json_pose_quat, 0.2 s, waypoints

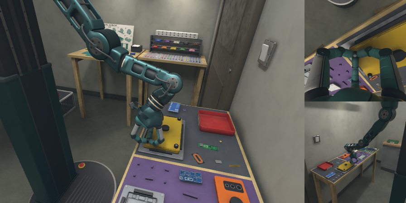R 481 -74 870, 0 0 -100, 84 54 0, 11, tips 0 -15 136, 12 7 136, -10 6 136. Base. Camera 585 -542 1305, -18 86 -48, 97 24 6
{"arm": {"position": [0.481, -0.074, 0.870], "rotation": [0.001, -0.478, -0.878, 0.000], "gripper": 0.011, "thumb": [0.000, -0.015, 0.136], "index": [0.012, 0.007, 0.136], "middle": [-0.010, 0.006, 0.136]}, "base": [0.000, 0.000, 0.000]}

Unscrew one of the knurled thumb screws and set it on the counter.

{"arm": {"position": [0.480, -0.074, 0.870], "rotation": [-0.003, -0.243, -0.970, -0.002], "gripper": 0.000, "thumb": [0.000, -0.001, 0.126], "index": [-0.008, -0.004, 0.119], "middle": [0.008, -0.004, 0.120]}}
